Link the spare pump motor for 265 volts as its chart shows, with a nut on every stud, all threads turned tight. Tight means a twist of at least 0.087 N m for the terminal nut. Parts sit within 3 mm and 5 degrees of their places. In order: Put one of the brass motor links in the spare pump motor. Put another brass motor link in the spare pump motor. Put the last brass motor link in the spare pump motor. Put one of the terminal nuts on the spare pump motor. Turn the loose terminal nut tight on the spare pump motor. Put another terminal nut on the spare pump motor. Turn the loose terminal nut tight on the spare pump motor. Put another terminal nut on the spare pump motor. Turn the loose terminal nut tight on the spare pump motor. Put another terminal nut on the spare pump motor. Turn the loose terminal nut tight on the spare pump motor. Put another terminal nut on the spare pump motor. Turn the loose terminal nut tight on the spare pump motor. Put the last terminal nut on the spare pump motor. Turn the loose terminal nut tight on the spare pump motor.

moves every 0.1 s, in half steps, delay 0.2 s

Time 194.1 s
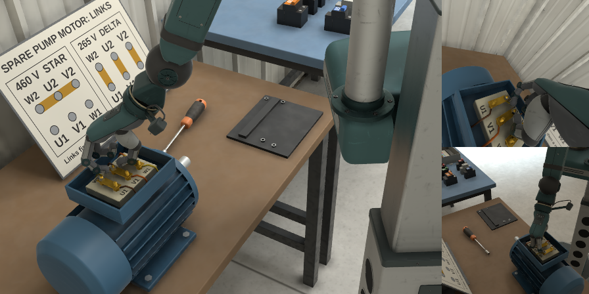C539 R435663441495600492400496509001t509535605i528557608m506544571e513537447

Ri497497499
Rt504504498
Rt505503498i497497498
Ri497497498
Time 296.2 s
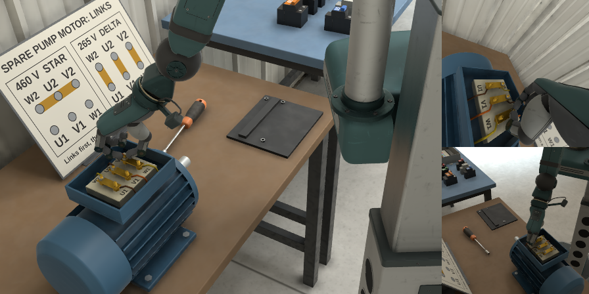C539 R439663448495600504400495498000t517535606i519556608m507544570e515536449

R502502501489514499500
R502502501489514499500t502509496i502490494m500500499
R502502501488514501500t502510495i502489493
R502502501488514501500
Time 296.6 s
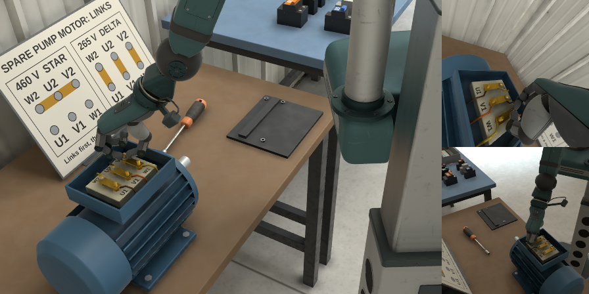C539 R439663448495600499400496504000t516535606i519556608m507544568e515536450

R502500501490514502500t503512494i498489493m500500499
R502500501490514502500
hold
R502502505497504501500t506514493i503486491m500500499
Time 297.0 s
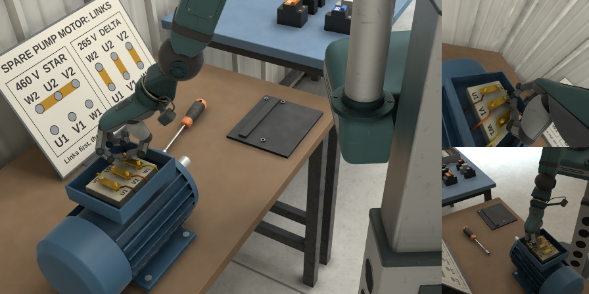C539 R439663448494599492401496515000t516536606i525554608m507544568e515536450

hold
Rt505515492i503485490m500501498
hold
Rt506516491i504484489
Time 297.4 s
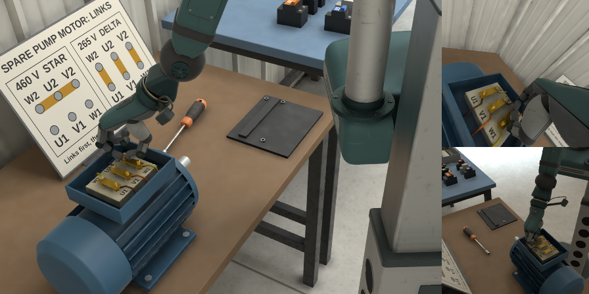C539 R439663447493599489402495519000t515535606i518556609m507544566e515536450

hold
Rt504513493i502487491
Rt501505498i501495497
R503502504t500499500i501501500
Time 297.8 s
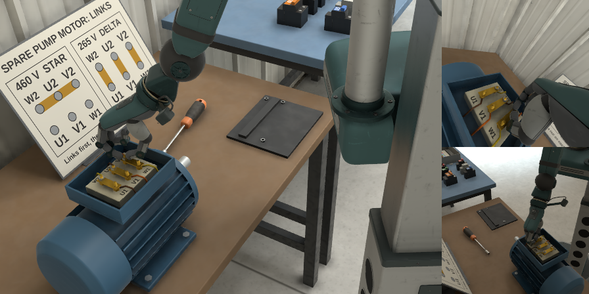C539 R439663448493599489402495519000t516535606i518556609m507545565e515536450

Rt500496501i500503500
Rt500494501i500505500
Ri499508499m500499504
Rt501499500i499505499m500499507
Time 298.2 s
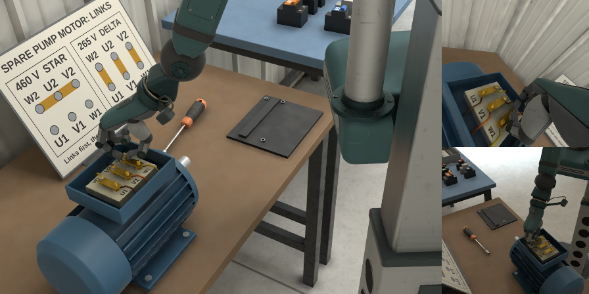C539 R439663448493599489402495519003t516533607i519558609m507545565e515536450

Ri499502499m500499507
R500500500503498499500t502502499m499500505
R500500500508490497500m499500503
R499500497514482498500
